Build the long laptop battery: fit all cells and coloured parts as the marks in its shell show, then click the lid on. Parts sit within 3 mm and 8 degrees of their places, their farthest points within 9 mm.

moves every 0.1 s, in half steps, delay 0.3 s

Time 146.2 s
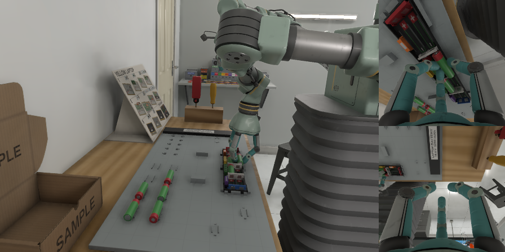C516 R538517551500600500558500581028t500478647i520511647m481511647e600471580 L542581461489599501599512491013t500520647i508491643m492491643e528491401

Lt500504499i512497503m488497503
Lt500506500i514496503m486496503
Lt500506500i513496503m487496503
Li511496502m490496502
Lt500501500i509496502m492496502
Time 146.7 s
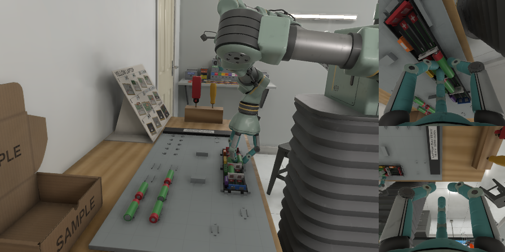C516 R538517551500600500558500581028t500478647i520511647m481511647e600471580 L542581461489599501599512491022t500522646i514490645m485490645e528490401

Li507496502
hold
Li504495502m497496502
L498494498i503495502
L498482498
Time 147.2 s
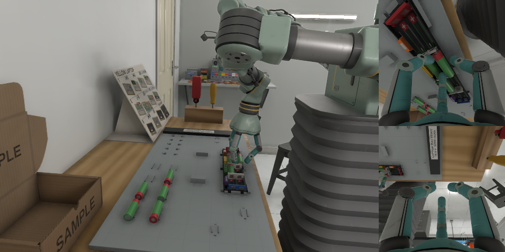C516 R538517551500600500558500581028t500478647i520511647m481511647e600471580 L543580461489599501599511491038t500527646i525489646m475488646e528490401

L496466497i502495501m498495501
L497452495500498500500i500495501m500496501
L492450488500488500500i497500499m502500499
L484460477502472500500i497503499m503503499
L465478457504450499500i497503499m503503499
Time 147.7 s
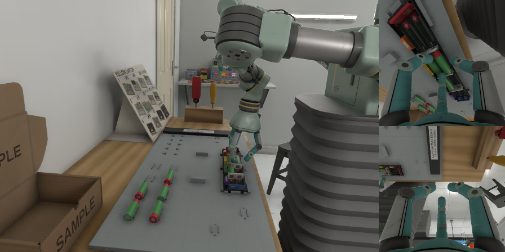C516 R538517551500600500558500581028t500478647i520511647m481511647e600471580 L542577461488599501599512491043t500527646i527484648m473484648e528487400

L446490440509428497500
L430496425511408496500i499501500
L421498415511396496500
L418498411509390495500
L418498411509390495500
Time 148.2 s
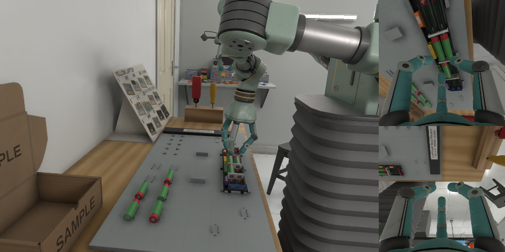C516 R538517551500600500558500581028t500478647i520511647m481511647e600471580 L534571453489599501596510525038t500527646i524486647m477486647e528486387

L418498412509390497500
L418498412507390497500
L418498411507390497500
L418498411507390497500
L418498411505390497500
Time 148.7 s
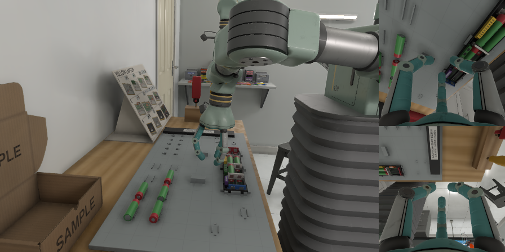C516 R538517551500600500558500581028t500478647i520511647m481511647e601471580 L516571434493600500544503590038t500527646i523486647m477486647e531492365

L418498411505388497500
L418496412505388497500
L418498411503390496500
L418498412503392496500
L420504413501392496500
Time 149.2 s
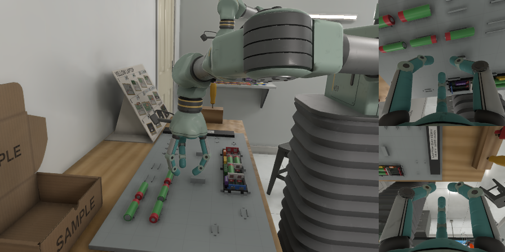C516 R538517551500600500558500581028t500478647i520511647m481511647e601471580 L497571414496600500460499592037t500527646i523486647m477486647e534496354

L428510422500400498500
L438512434500416498500
L458512452500440500500
L475506469500464500500
L490502486500482500500
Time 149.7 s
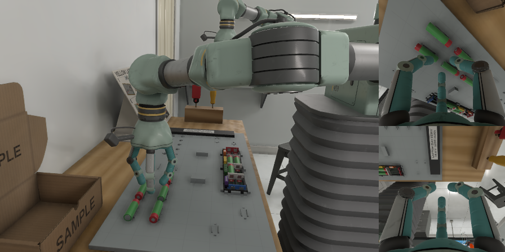C516 R538517551500600500558500581028t500478647i520511647m481511647e601471580 L479572395500600500405500532037t500527646i523486647m477486647e534501354

hold
hold
L502498498
hold
hold
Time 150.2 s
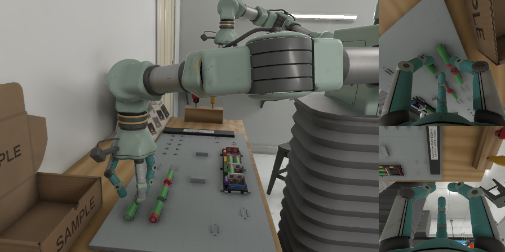C516 R538517551500600500558500581028t500478647i520511647m481511647e601471580 L474574390501600500400501509037t500527646i523486647m477486647e534502355

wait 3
L502510500500502502500
L500524500
L500538500
L500538498
L502532498
L502524498
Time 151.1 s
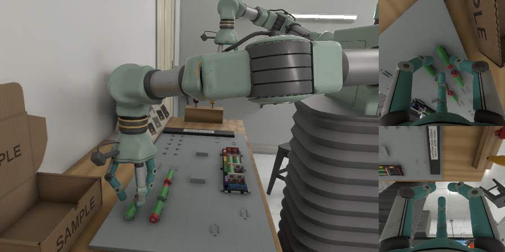C516 R538517551500600500558500581028t500478647i520511647m481511647e601471580 L474578390500600500401500510037t500527646i523486647m477486647e534504355

hold
hold
hold
L502498498t500496500i496503500m504503500
Lt500495500i495503500m505503500
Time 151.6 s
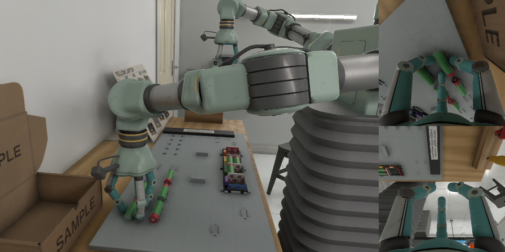C516 R538517551500600500558500581028t500478647i520511647m481511647e601471580 L473583390500600500401500510037t500527646i523486647m477486647e534508356

Lt500495500i495503500m505503500
Lt500495500i495503499m505503499
L502498500t500499500i498501499m502501499
Lt500496498i494504497m506504497
L502494498t500491496i489507495m510507495
L502490498t500488495i487509493m513509493
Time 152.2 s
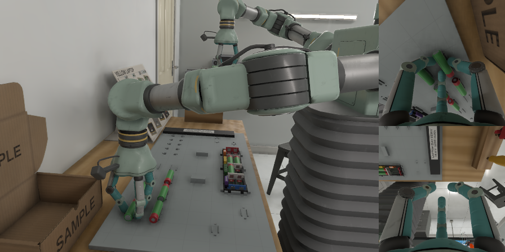C516 R538517551500600500558500581028t500478647i520511647m481511647e601471580 L473583390500600500401500510026t500521647i518489647m482490647e534508356

L502476498t500488495m510508494
L502464498t500487495i494509496m507509496
L504448499t500488495i493508496m507507496
L510440502500502502500
L528448513501500504500i494507496
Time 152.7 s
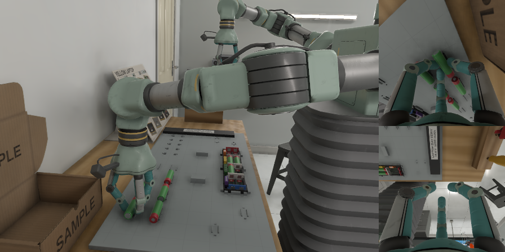C516 R538517551500600500558500581028t500478647i520511647m481511647e601471580 L473581390500600500401500510014t500520646i509491643m491491643e534506356

L550468525501500506500
L581486545502500511500t500489495i496506497m503506497e520502455
L607496559502500513500i497506497e522508455
Re490500496 L628502569502500514500t500490496e521516461
L639502575501500516500m502506498
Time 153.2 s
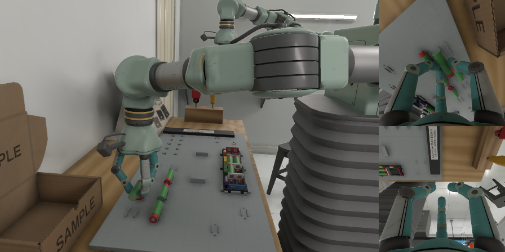C516 R538517551500600500558500581028t500478647i520511647m481511647e601471580 L479571393497600500401497511012t500520647i507492643m493492643e537500349

L643502578503500517500
L644504580503500517500
L640506579503500515500i498506498
L637510575503500515500
L619514564502500513500i498505498m502505498
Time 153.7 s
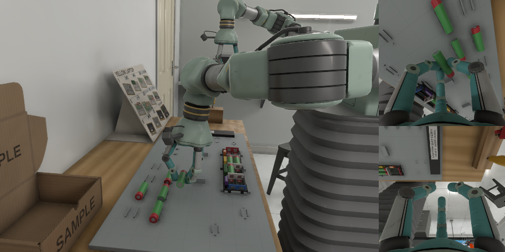C516 R538517551500600500558500581028t500478647i520511647m481511647e601471580 L507572410484599501402484511012t500521647i507492643m493492643e539503344

L597516551502500511500t500490496
L561512533
L536508516502500502500
L515502505
hold
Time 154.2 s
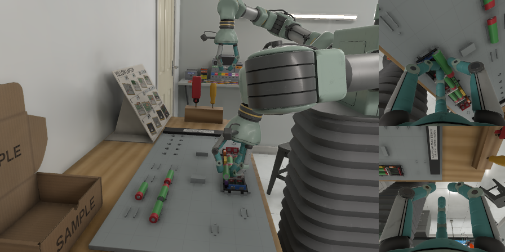C516 R538517551500600500558500581028t500478647i520511647m481511647e600471580 L533575425473596502404473510013t500521647i507491643m493492643e533508357

hold
hold
hold
hold
hold
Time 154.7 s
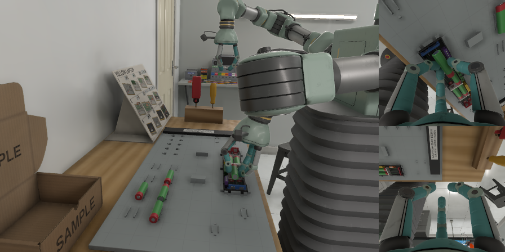C516 R538517551500600500558500581028t500478647i520511647m481511647e600471580 L536576427473596503404473510013t500521647i507492643m493492643e533509358

hold
L503504496502498502500
L505510495
L505516495
L503516496
L503514496
L503510496
hold
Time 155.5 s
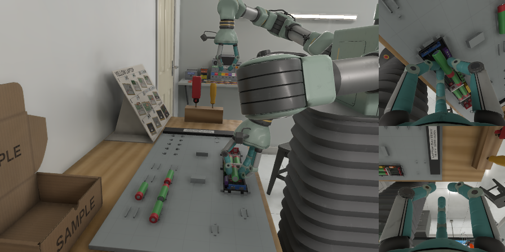C516 R538517551500600500558500581028t500478647i520511647m481511647e600471580 L536578426472596503405472509013t500521647i507492643m493492643e533511358

hold
hold
Lt500492497i500504499m500504499
Lt500497498i506500501m494500501
Lt500504499i513496503m487496503
Lt500506500i514495503m486495503
